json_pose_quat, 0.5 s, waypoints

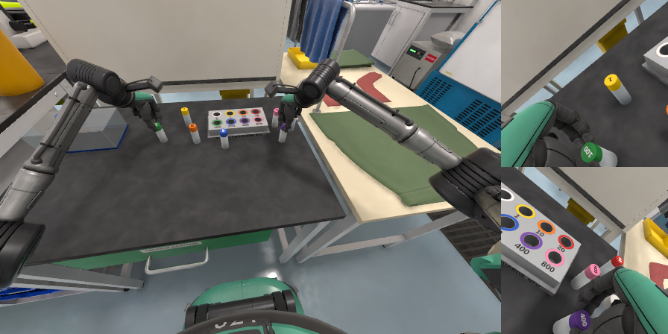R 602 -200 894, -1 0 -100, 100 0 -1, 20, tips 15 28 125, 24 61 126, 6 64 126, -10 40 66, -21 39 60. L 648 232 896, 1 0 -100, -100 0 -1, 20, tips 15 -28 124, 24 -64 125, 6 -62 126, -10 -40 66, -21 -39 60. Base. Head -8 42. Camera 154 -11 1250, 61 -10 -78, -14 -99 2
{"right": {"position": [0.602, -0.200, 0.894], "rotation": [0.002, -0.708, -0.706, 0.003], "gripper": 0.020, "thumb": [0.015, 0.028, 0.125], "index": [0.024, 0.061, 0.126], "middle": [0.006, 0.064, 0.126], "ring": [-0.010, 0.040, 0.066], "little": [-0.021, 0.039, 0.060]}, "left": {"position": [0.648, 0.232, 0.896], "rotation": [0.002, -0.707, 0.707, -0.003], "gripper": 0.020, "thumb": [0.015, -0.028, 0.124], "index": [0.024, -0.064, 0.125], "middle": [0.006, -0.062, 0.126], "ring": [-0.010, -0.040, 0.066], "little": [-0.021, -0.039, 0.060]}, "base": [0.000, 0.000, 0.000], "head": [-0.138, 0.733]}

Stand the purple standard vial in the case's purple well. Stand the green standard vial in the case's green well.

{"right": {"position": [0.601, -0.200, 0.893], "gripper": 0.003, "thumb": [0.016, 0.041, 0.121], "index": [0.023, 0.058, 0.124], "middle": [0.006, 0.058, 0.124], "ring": [-0.010, 0.040, 0.061], "little": [-0.020, 0.039, 0.054]}, "left": {"gripper": 0.003, "thumb": [0.016, -0.039, 0.122], "index": [0.023, -0.060, 0.125], "middle": [0.006, -0.055, 0.123], "ring": [-0.010, -0.040, 0.063], "little": [-0.020, -0.039, 0.057]}}
